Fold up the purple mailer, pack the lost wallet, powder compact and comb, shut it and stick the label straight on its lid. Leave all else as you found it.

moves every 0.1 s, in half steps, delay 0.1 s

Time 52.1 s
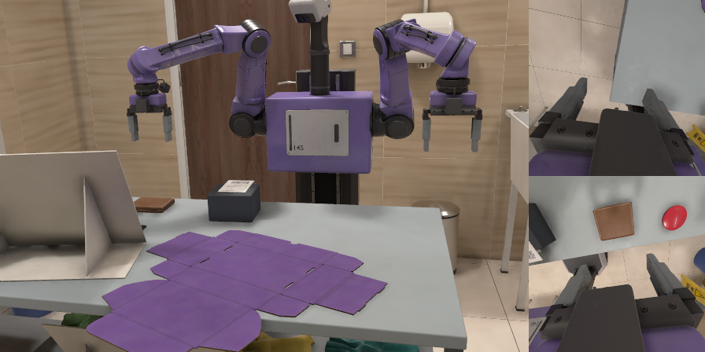C515 R415575634500600500403500524094e491507669 L603572552500600500403500523094e588511634

hold
R500496500 L500496500
R500484500e500484500 L500484500e500484500
R500466500e500466500 L500468500e500466500
R500448500e500450500 L500448500e500450500
R500436502e500444502 L500436502e502444501
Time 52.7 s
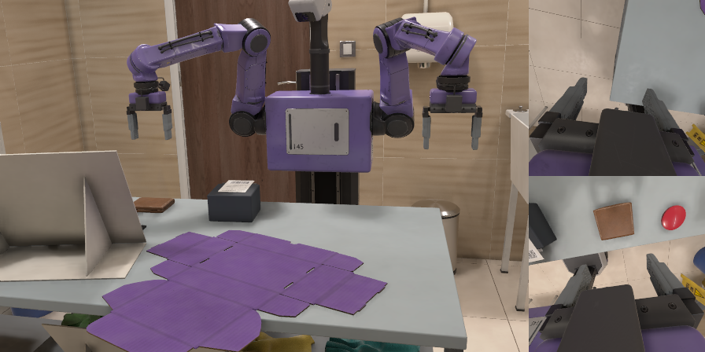C515 R415573634500600500403500524094e491505670 L603570552500600500403500523094e588509634

R500436500e501444504 L500434502e502444501
R500440500e500446502 L500440500e502446501
R500448500e500446500 L500446500e500448500
R500448500e500446500 L500448498e500448500
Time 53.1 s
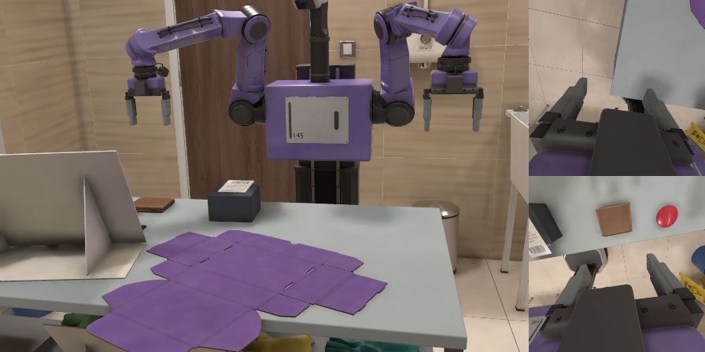C515 R415562634500600500403500524094e491496670 L603559552500600500403500524094e588500635

R500448500e500446500 L500448500e500446500
R500446500e500446500 L500446500e500446500
R500448500e500446500 L500448500e500446500
R500454500e500448498 L500454500e498448499
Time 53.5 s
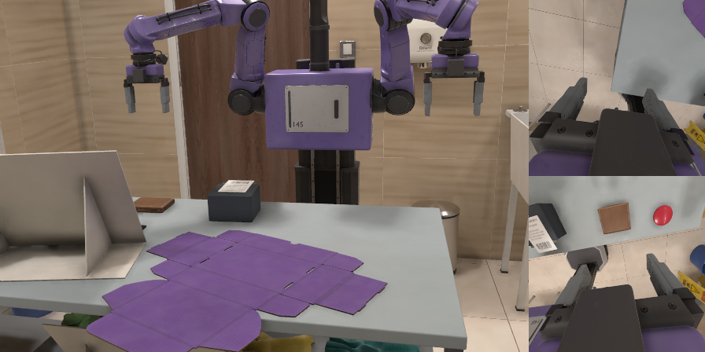C515 R415554634500600500403500524094e491487670 L603550552500600500403500524094e588491635

R500468500e501456496 L500468500e498456499
hold
hold
hold
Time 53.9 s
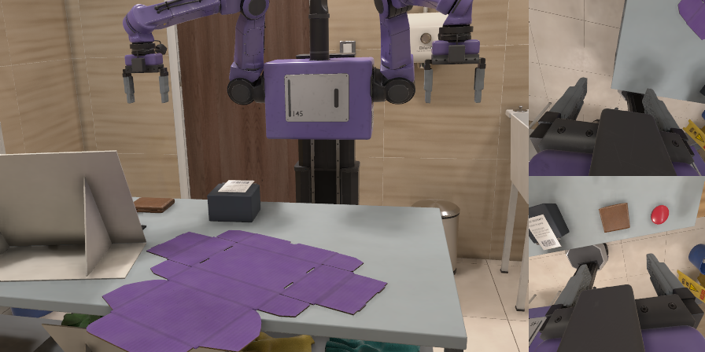C515 R415547634500600500403500524094e491479669 L603544552500600500403500523094e588483634

hold
hold
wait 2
L501506504502502501500
L503524514509504502500
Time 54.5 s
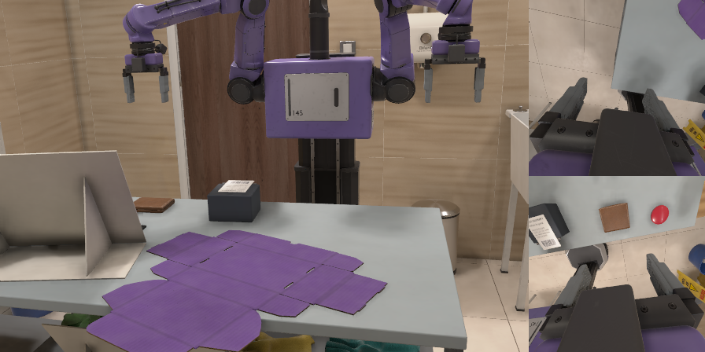C515 R415547634500600500403500524094e491479669 L603544552500600500403500523094e588483634

L503552530519510503500e529502491
L502580549530516505500e548502484
L495604571539526509500e569504480
L488618592547538513500e584508475
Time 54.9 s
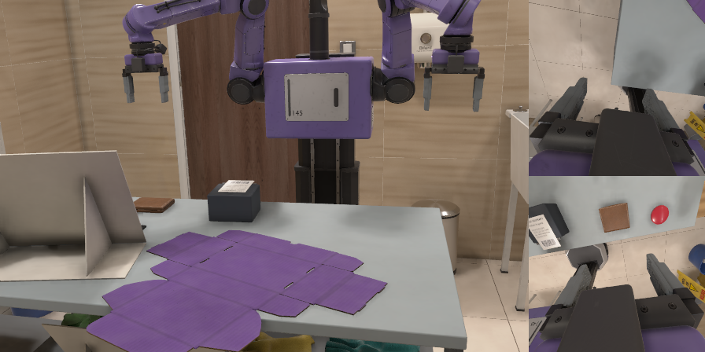C515 R415547634500600500403500524094e491479669 L603551556499600509404496528094e592483633

L474620610550550516500e598514473
L462610621548564519500e611522474
L451592626543576522500e620532478
L446570623531586525500e628542482
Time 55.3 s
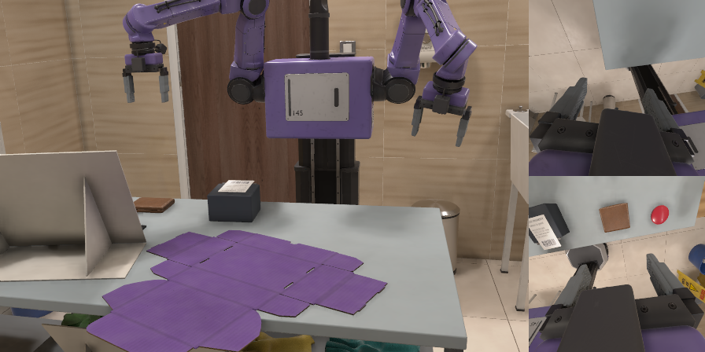C515 R415547634500600500403500524094e490479669 L600571573497593536415478548094e607485629

L443546609515592527500e629550490
L444522590500596531500e627558497
L447502567483594531500e621564505
L451486543471586532500e612568511
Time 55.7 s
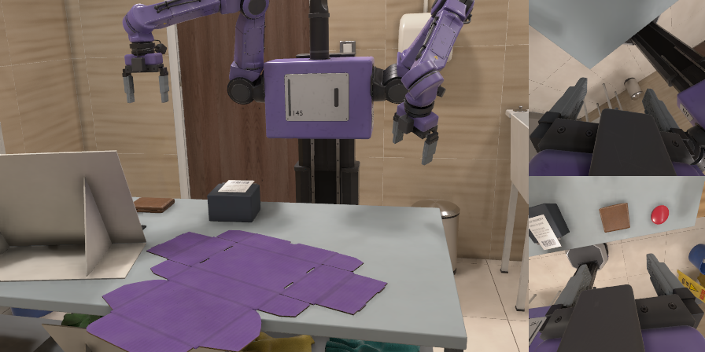C515 R415547634500600500403500524094e490479669 L590581592506588547454460579094e628493627

L456472523460574531500e601570516
L465464507455562528500e589568519
L472460497454550524500e575562520
L479460491457538519500e558552518
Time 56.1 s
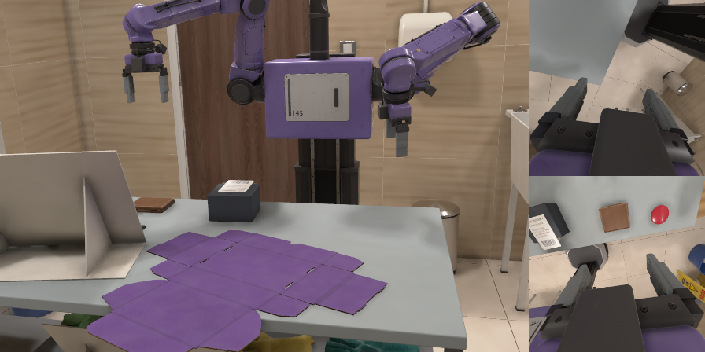C515 R415547634500600500403500524094e490479669 L583577597508597525502475597094e646504630

L485466489465528515500e543540516
L490476492476516510500e528528512
L495488495487508505500
hold
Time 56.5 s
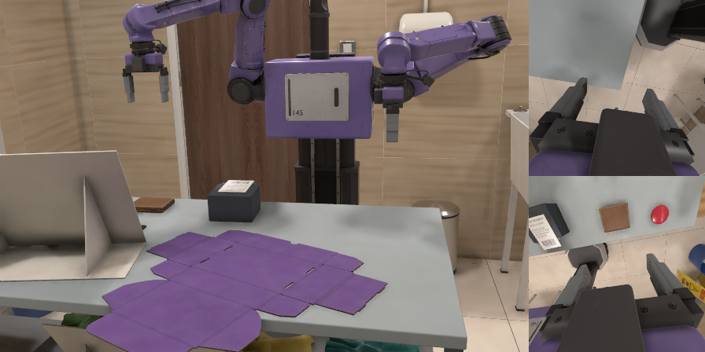C515 R415547634500600500403500524094e491479669 L580571596501600502522498597094e654512633

hold
hold
hold
R502504501
R508516500503500495500
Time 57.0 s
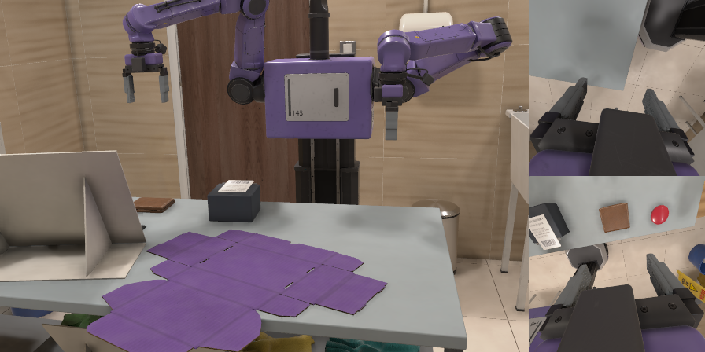C515 R415547634500600500403500524094e491479669 L580571595500600500524500597094e655512633

R520536497509498487500e479498499
R533558494515496480500e463496499
R549578492522494474500e449496501
R566592494527492468500e438498499
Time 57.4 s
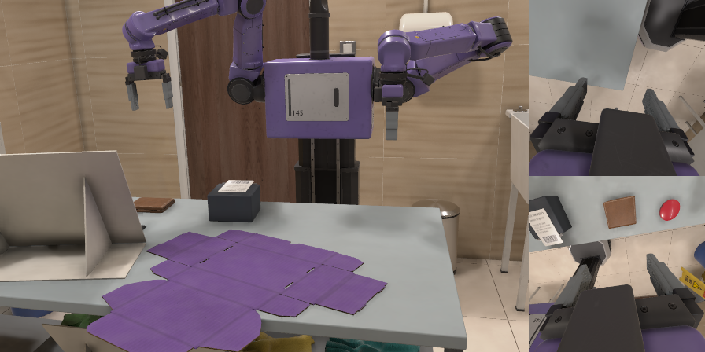C515 R419554634507600506403506522094e488479669 L580571595500600500523500597094e655512633

R587600495531488466500e427502498
R604600496534484463500e418506500
R621594496533478461500e408510503
R631580496531474461500e398516505
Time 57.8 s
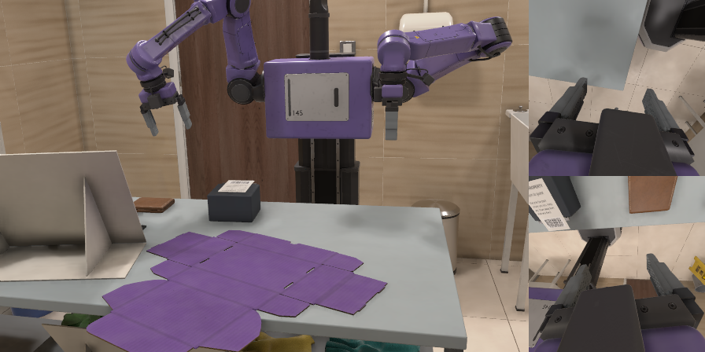C515 R434570633525594525404521518094e477479669 L580571596500600500523500597094e655512633

R639562496526470465500e395520510
R640542498521466470500e392528515
R632520502513464478500e388534524
R610504510508462490500e385542533
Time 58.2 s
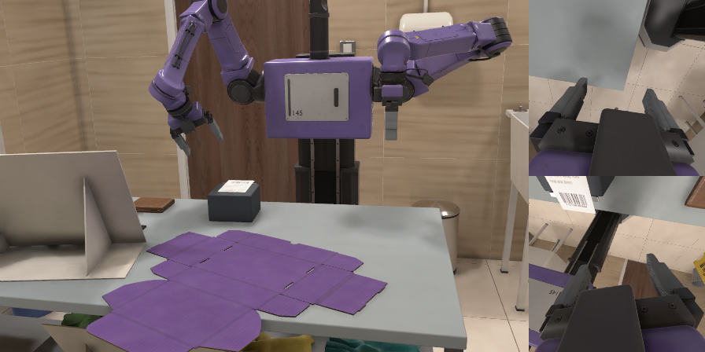C515 R457581632536582545408538506094e460482669 L579571595500600500523500597094e655512633

R578496515498466507500e381548544 L500498502
R545494514486472520500e386556554
R518490499472480530500e393562560
R504484483459488533500e406566559
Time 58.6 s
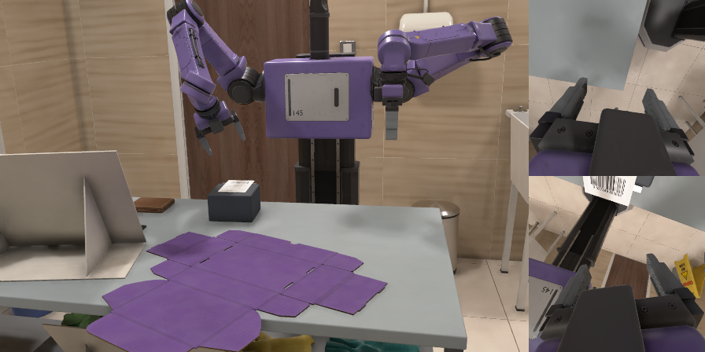C515 R470581635523584550407534487094e441490676 L580571596500600500523500597094e655512633

R496474466450498531500e418564558
R493466456447506528500e431562553
R490462453448510521500e445558545
R489464455453512518500e458550537
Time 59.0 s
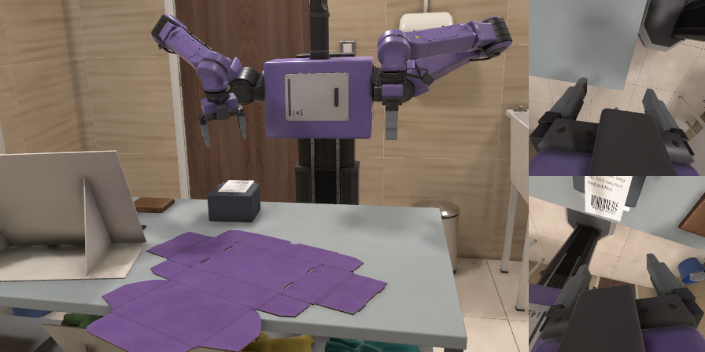C515 R469576629506597525403512479094e426500685 L580571596500600500523500597094e655512633

R489466464460512512500e469540531
R491474473471510507500e479528522
R496484484483506504500e487518514
Re495508505
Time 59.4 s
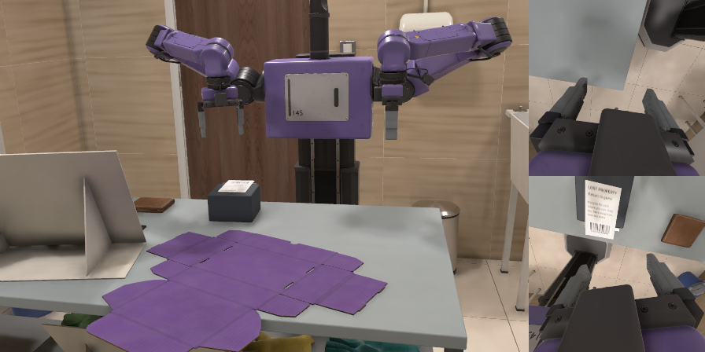C515 R467571623500600502401501484094e420508691 L580571596500600500523500597094e655512633

R500498498498502500500
hold
hold
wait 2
B500500504
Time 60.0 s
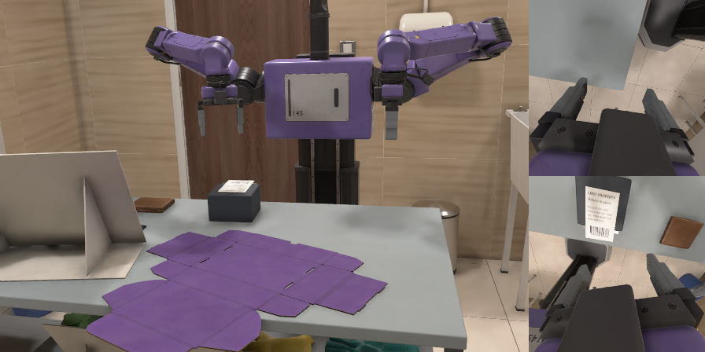C515 R467571623500600500401500486094e419509691 L580571596500600500523500597094e655513633

B500500511
B500500520
R502500500 B500500529
B500500537
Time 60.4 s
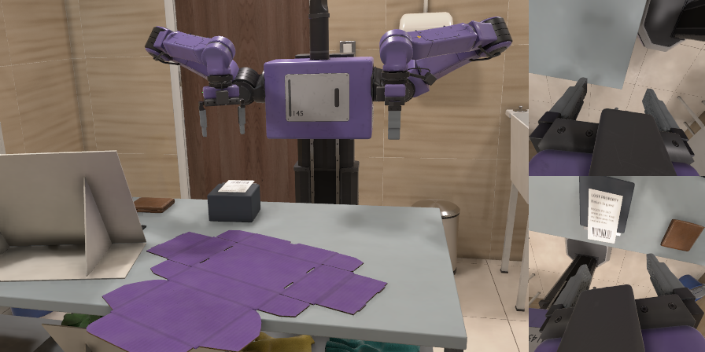C515 R469571621500600500401500483094e420509688 L582571597500600500521500598094e657513636

R504500499 L502500500 B500500546
B500500553
L502500501 B500500560
B500500566
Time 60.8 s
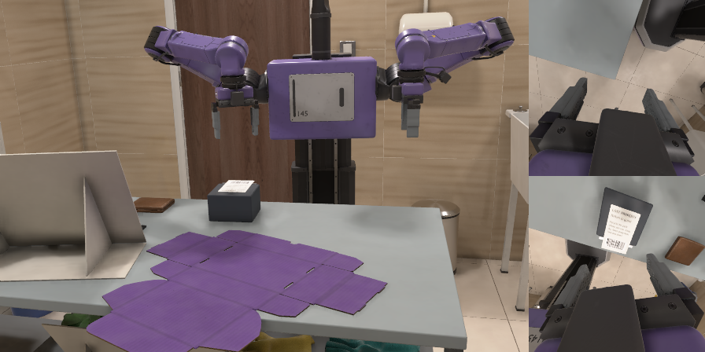C515 R480571612500600500404500471094e422509673 L595571602500600500509500600094e664513650

R502500500500498500500 L502500501 B500500573
B500500578
B500500582
B500500585
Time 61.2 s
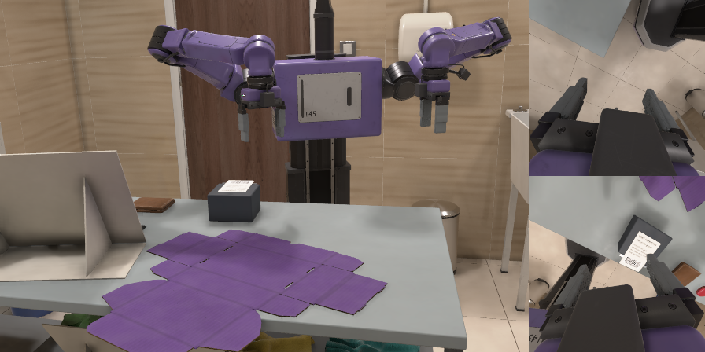C515 R499571601500600500412500453094e431509649 L614571613500600500489500599094e672513674

R500498500 B500500588
B500500589
L500500502 B500500590
B500500590
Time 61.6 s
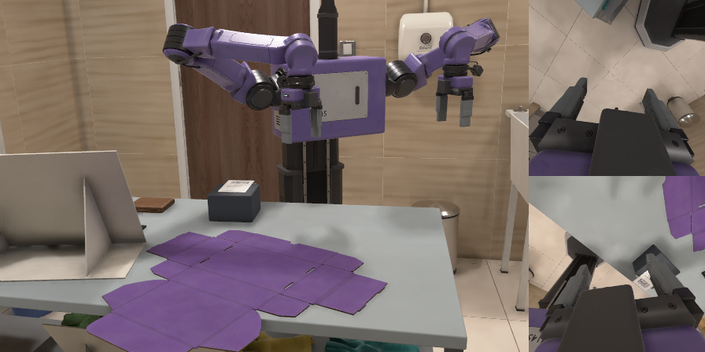C515 R525571592500600500426500433094e447508623 L633571632500600500466500594094e675513705

B500500590
B500500587
B500500584
B500500581
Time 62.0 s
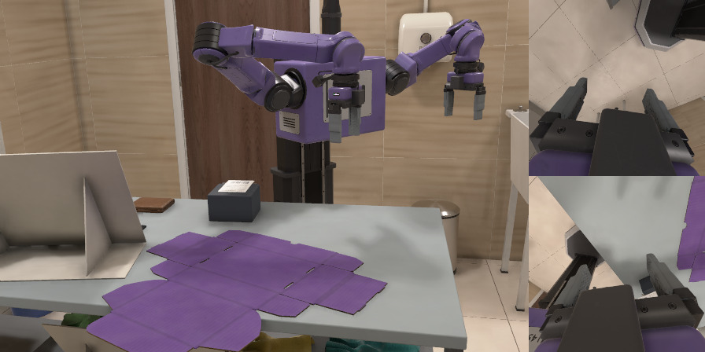C515 R552571591500600500445500417094e469508601 L647571656500600500444500583094e670513737

B500500577
B500500571
B500500564
B500500558
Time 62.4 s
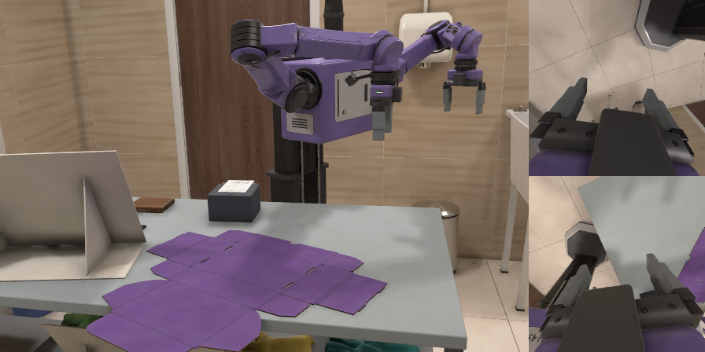C515 R576571595500600500464500407094e493508587 L655571679500600500427500569094e659513763

L500498498 B500500551
R498500499 B500500543
L500500498 B500500534
B500500526
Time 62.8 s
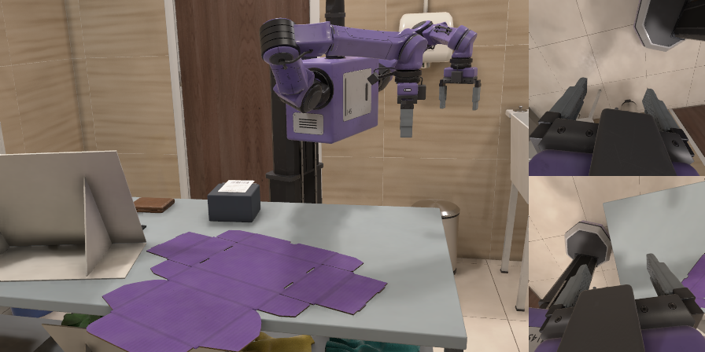C515 R591571600500600500478500402094e510508580 L657571695500600500418500557094e649513779

B500500517
R498500499500502500500 L499500496 B500500508
B503500502
B507500500
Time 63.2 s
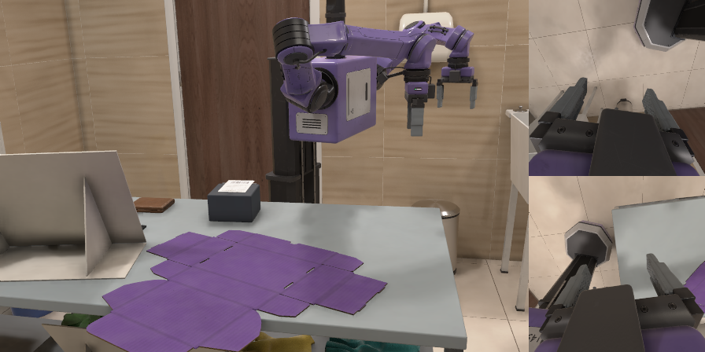C515 R597571603500600500483500401094e516509578 L657571701500600500415500553094e645513784

B508500500
hold
B502500499
B502500499
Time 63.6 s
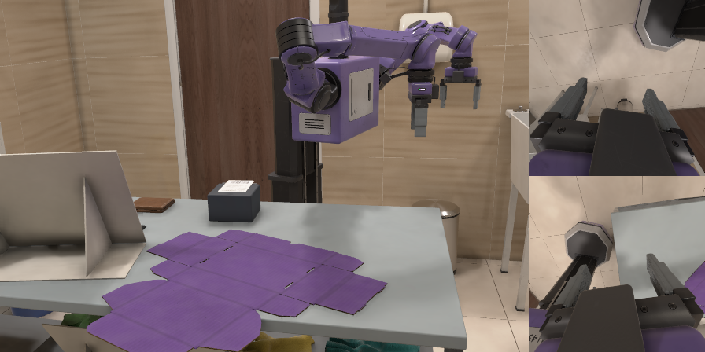C515 R599571601499600500483500401094e518509577 L660571699500600500415500553094e647512782

B503500500
B504500500
B505500500
L502500500 B506500500
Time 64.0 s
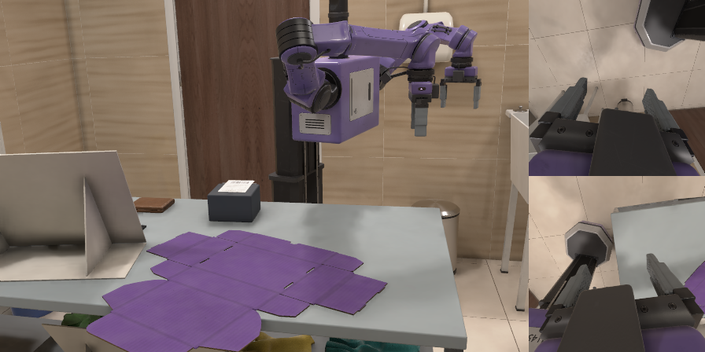C515 R599570601500600500483500402094e519509577 L660571699500600500415500553094e648512782

B506500500
B507500500
B508500500
B509500500
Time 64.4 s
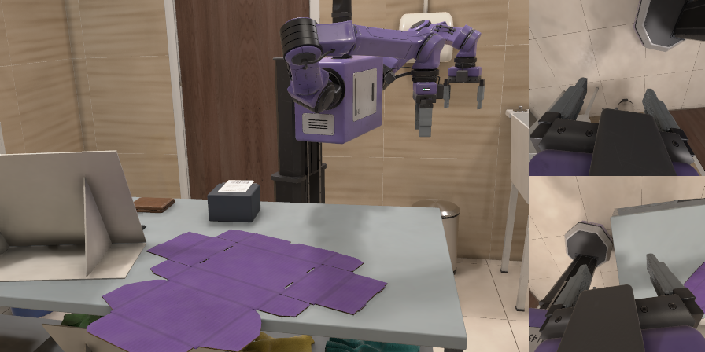C515 R601571599500600500483500402094e521509575 L662571697500600500415500553094e650512781

B509500500
B510500500
B511500500
B511500500
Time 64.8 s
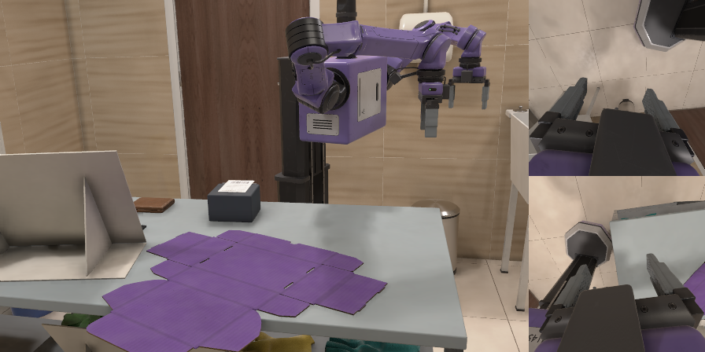C515 R604571597500600500483500402094e524509573 L665571695500600500415500553094e653512779

B511500500
B511500500
B512500500
B512500500
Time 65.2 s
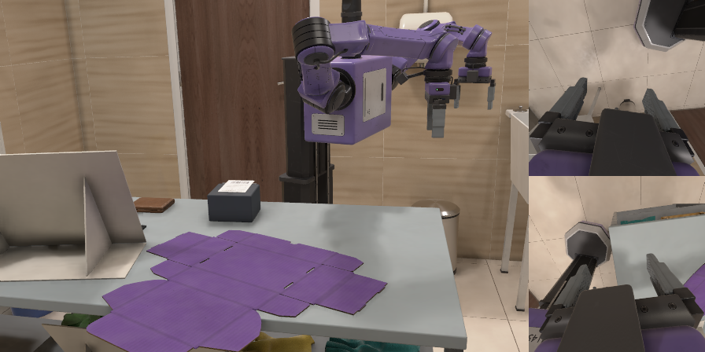C515 R608571595500600500483500402094e528509571 L669571693500600500415500553094e657512776

B512500500
B512500500
B511500500
B511500500
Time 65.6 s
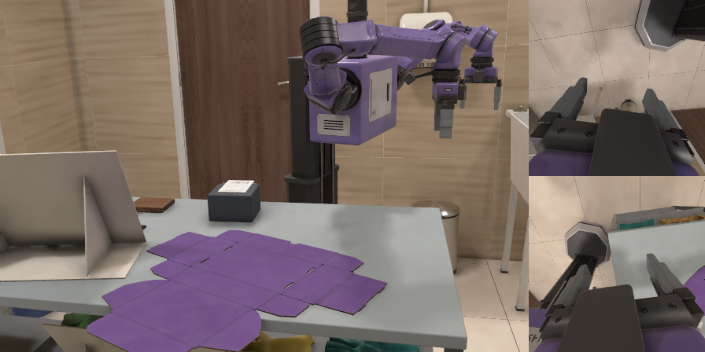C515 R612571593500600500483500402094e532509569 L673571691500600500415500553094e661512774

B511500500
B511500500
B509500500
B509500500
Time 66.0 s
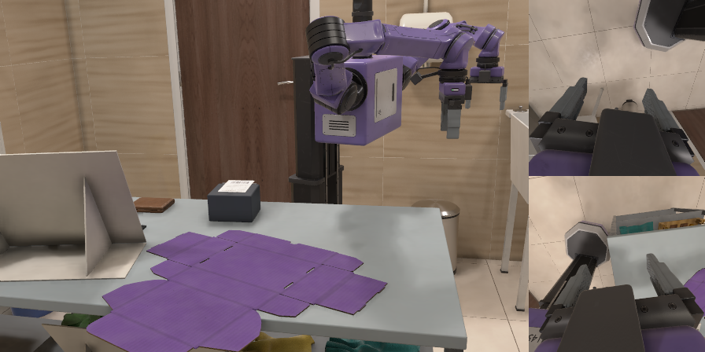C515 R616571590500600500483500402094e536509566 L677571688500600500415500553094e665512771

B508500500
B508500500
B506500500
B506500500
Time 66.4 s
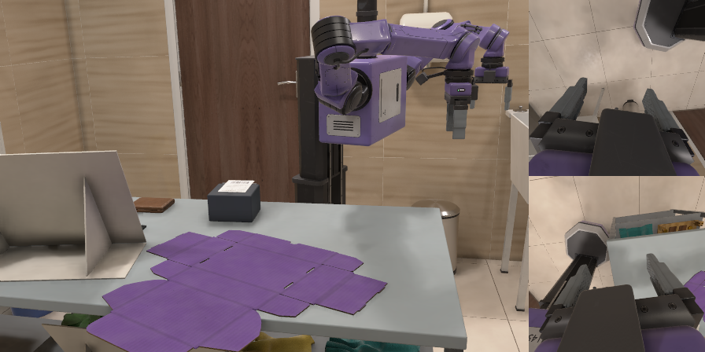C515 R619571589500600500483500402094e539509565 L680571687500600500415500553094e668512770

B505500500
B504500500
B503500500
hold
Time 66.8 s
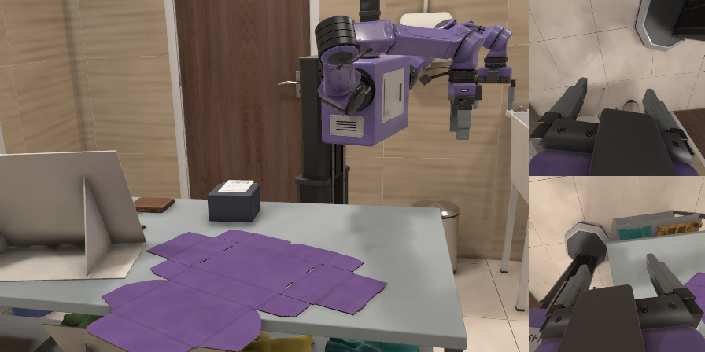C515 R621571587500600500483500402094e541509563 L682571685500600500415500553094e669512769

hold
hold
hold
hold
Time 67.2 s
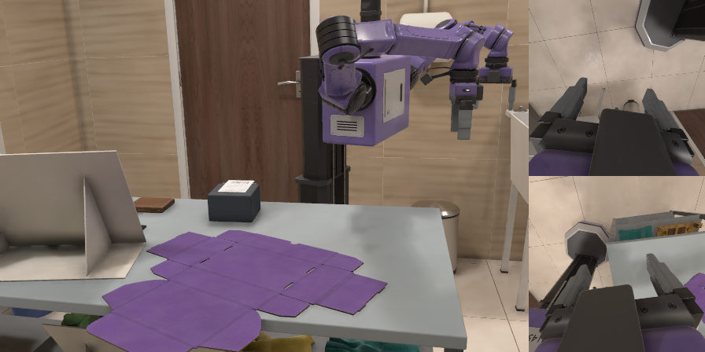C515 R621571587500600500483500402094e541509563 L682571685500600500415500553094e670512768

hold
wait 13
B500500497
B500500490
B500500480
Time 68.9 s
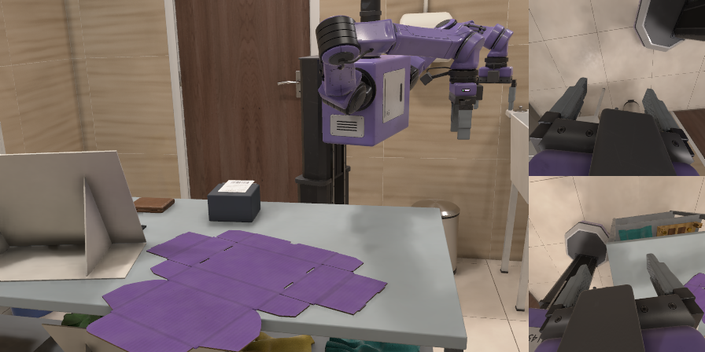C515 R621571587500600500483500402094e541509563 L682571685500600500415500553094e670512768

B500500471
R498500499 B500500462
R498500499 L500500498 B500500454
L500500498 B500500446
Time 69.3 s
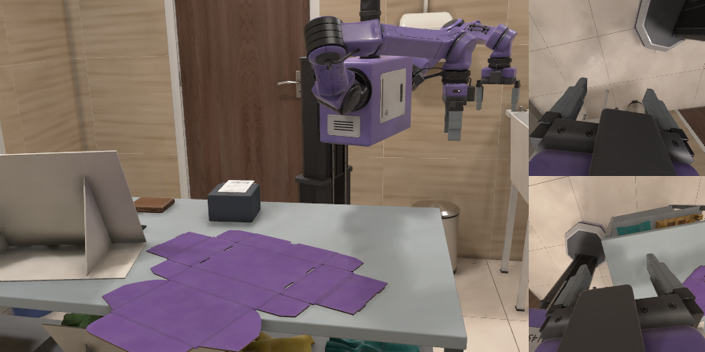C515 R614571584500600500476500403094e532509566 L681571677500600500419500559094e675512761

B500500440
R498500499 B500500433
B500500427
L498500499 B500500422
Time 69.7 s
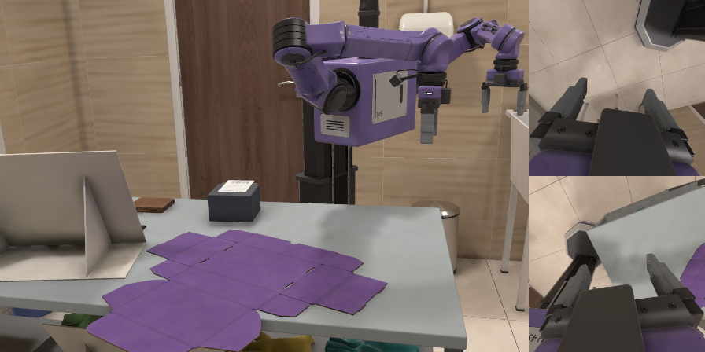C515 R596571578500600500460500408094e513509574 L679571659500600500430500571094e686512743

B500500418
B500500415
B500500412
L500498500 B500500410
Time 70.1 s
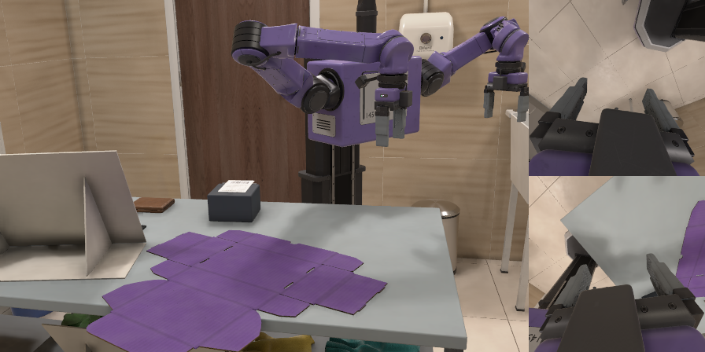C515 R571571575500600500441500420094e489509589 L669571635500600500447500585094e696512715

B500500410
B500500411
B500500412
B500500414
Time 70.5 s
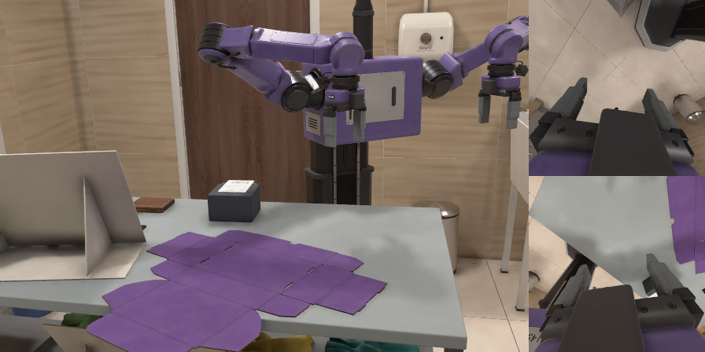C515 R544571578500600500423500437094e467509613 L654571612500600500470500595094e699512683

B500500417
B500500422
B500500427
B500500433
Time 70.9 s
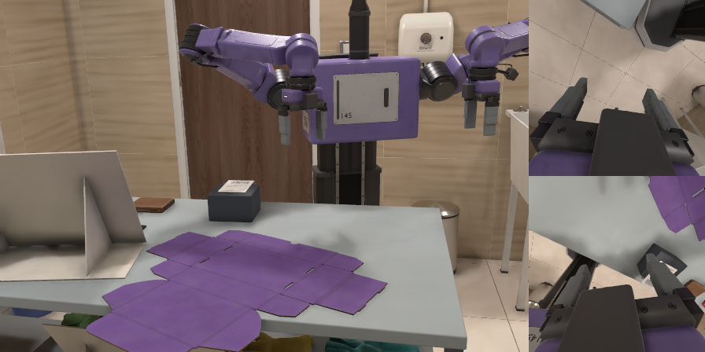C515 R519571587500600500410500456094e453509639 L634571595500600500493500600094e695512654

B500500439
B500500447
L502500501 B500500455
R502500500 B500500463
